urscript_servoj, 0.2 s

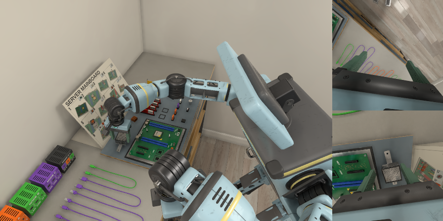R joints 120 28 -90 53 -90 91 -42, 667 -283 70, 0 0 -100, 92 -39 0, 70. L joints 154 33 -103 84 118 -101 50, 525 199 299, 0 0 -100, 0 100 0, 110. Torso joints 381. Base. Camera 585 462 947, -14 -71 -69, -98 18 0
servoj([2.0870, 0.4941, -1.5710, 0.9245, -1.5670, 1.5837, -0.7360]) # right
rq_move(93) # right
servoj([2.6948, 0.5823, -1.7926, 1.4617, 2.0665, -1.7570, 0.8679]) # left
rq_move(0) # left
set_torso([0.381])
set_base([0.000, 0.000, 0.0000])

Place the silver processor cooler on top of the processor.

servoj([2.0892, 0.5034, -1.5706, 0.9289, -1.5674, 1.5845, -0.7448]) # right
set_base([0.000, 0.000, 0.0001])
